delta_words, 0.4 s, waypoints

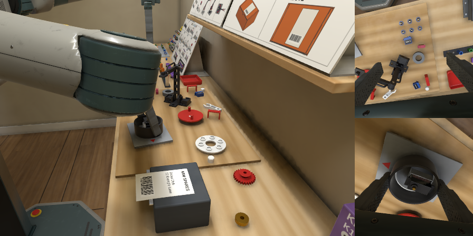R -92 390 681, 23 96 15, -55 0 84, 90. L -109 172 995, 0 100 0, -10 0 99, 128. Camera 433, 0 47 88, 100 0 0

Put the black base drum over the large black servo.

R left 1 near 1 tipaway 0 open 15 L right 0 tipaway 0
